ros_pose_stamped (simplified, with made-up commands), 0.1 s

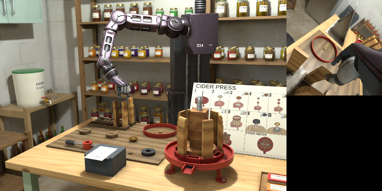R 215 -482 179, 1 2 -100, 60 80 2, 13, tips 13 21 105, 13 57 105, 5 36 62, -8 34 55, -18 33 50. Base. Camera 1733 -716 526, -95 21 -22, 22 98 -2
pose: {position: {x: 0.2145, y: -0.4818, z: 0.1793}, orientation: {x: 0.318, y: 0.948, z: 0.009, w: 0.002}}
gripper: {position: 0.0131}
thumb: {thumb_x: 0.0125, thumb_y: 0.0212, thumb_z: 0.1047}
index: {index_x: 0.0127, index_y: 0.0575, index_z: 0.1052}
middle: {middle_x: 0.0051, middle_y: 0.0363, middle_z: 0.0623}
ring: {ring_x: -0.0085, ring_y: 0.0340, ring_z: 0.0552}
little: {little_x: -0.0183, little_y: 0.0329, little_z: 0.0501}
base: {forward: 0.0000, left: 0.0000, turn_left: 0.000}

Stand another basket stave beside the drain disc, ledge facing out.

pose: {position: {x: 0.2142, y: -0.4820, z: 0.1750}, orientation: {x: 0.318, y: 0.948, z: 0.009, w: 0.002}}
gripper: {position: 0.0128}
index: {index_x: 0.0122, index_y: 0.0581, index_z: 0.1052}
middle: {middle_x: 0.0051, middle_y: 0.0362, middle_z: 0.0624}
ring: {ring_x: -0.0085, ring_y: 0.0340, ring_z: 0.0553}
little: {little_x: -0.0181, little_y: 0.0329, little_z: 0.0502}
